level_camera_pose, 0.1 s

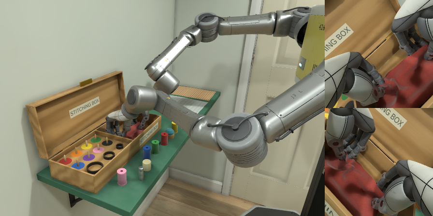R -91 475 911, -5 100 1, -98 -5 18, 6, tips 17 42 133, 25 64 135, 6 64 135, -11 59 132. L -150 467 800, -6 100 4, 81 7 -59, 0, tips 18 -48 132, 24 -63 135, 6 -59 135, -11 -58 131. Base. Camera 498, 1 39 92, 100 -3 0
R477619478495600501402495518006t500500500i500500500m500500500r500500500 L463617450494600504581507441000t500500500i500500500m500500500r500500500 B500500500

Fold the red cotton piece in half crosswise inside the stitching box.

R477618478496600500402496518010t499496501m500501500 Lt500490496i499507497m500504498
